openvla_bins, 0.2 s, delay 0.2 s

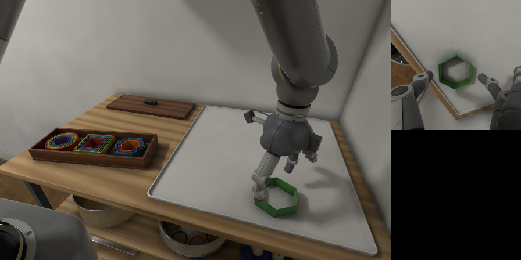R 194 117 528, 3 84 55, 75 -39 54, 105, tips 0 -65 176, 30 125 157, 0 63 178, -30 123 158. Base. Camera 458, -2 -85 -53

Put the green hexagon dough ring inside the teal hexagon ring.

128 128 128 128 128 128 177 128 128 128 128 128 128 128 128 128 128 128 128 128 128 128
